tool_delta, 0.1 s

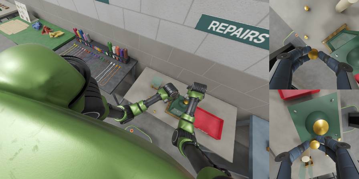R 463 754 334, -5 100 -6, -67 -8 -74, 14, tips 0 -17 144, 12 13 145, -12 15 146. L 291 755 295, -7 100 -1, 98 7 20, 14, tips 0 16 144, 12 -15 145, -12 -15 146. Base. Camera 1018, 0 88 48, 100 0 0

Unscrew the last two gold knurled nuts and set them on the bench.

R437538513499500493486t500509497i500495498m500490496 L528432515501500495486t500487495i500509496m500511496 B500500500
